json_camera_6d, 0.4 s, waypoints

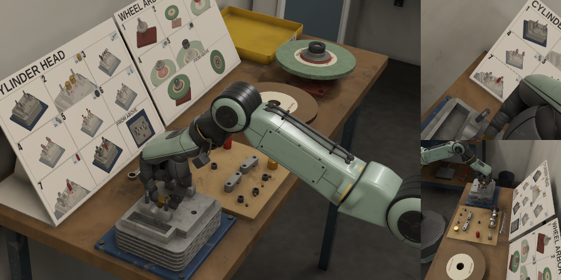R -88 108 1329, -6 83 55, -88 -30 36, 9, tips 20 36 149, 21 75 150, 8 53 80, -13 50 71. Camera 918, 5 -84 -55
{"arm": {"position": [-0.088, 0.108, 1.329], "rotation": [-0.469, 0.461, -0.754, -0.881, -0.303, 0.363], "gripper": 0.009, "thumb": [0.020, 0.036, 0.149], "index": [0.021, 0.075, 0.150], "middle": [0.008, 0.053, 0.080], "ring": [-0.013, 0.050, 0.071]}}

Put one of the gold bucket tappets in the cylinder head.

{"arm": {"position": [-0.088, 0.111, 1.331], "rotation": [-0.469, 0.461, -0.754, -0.881, -0.303, 0.363], "gripper": 0.000, "thumb": [0.021, 0.041, 0.148], "index": [0.022, 0.071, 0.149], "middle": [0.008, 0.053, 0.082], "ring": [-0.014, 0.050, 0.071]}}
